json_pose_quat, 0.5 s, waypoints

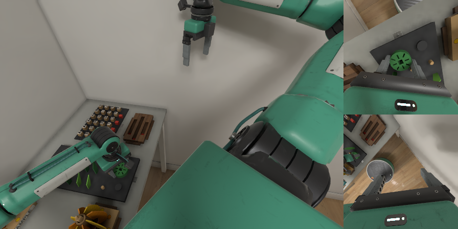R 410 -527 402, 0 0 -100, 0 -100 0, 110. L 463 -134 32, 0 0 -100, 4 100 0, 58. Base. Camera 109 -63 655, 47 -52 -71, -74 -67 0
{"right": {"position": [0.410, -0.527, 0.402], "rotation": [0.001, -1.000, 0.000, 0.001], "gripper": 0.110}, "left": {"position": [0.463, -0.134, 0.032], "rotation": [0.001, -0.020, -1.000, 0.000], "gripper": 0.058}, "base": [0.000, 0.000, 0.000]}

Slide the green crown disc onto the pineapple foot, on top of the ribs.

{"right": {"position": [0.410, -0.527, 0.403], "rotation": [0.000, -1.000, 0.000, 0.001]}, "left": {"position": [0.407, -0.033, 0.170], "gripper": 0.054}}
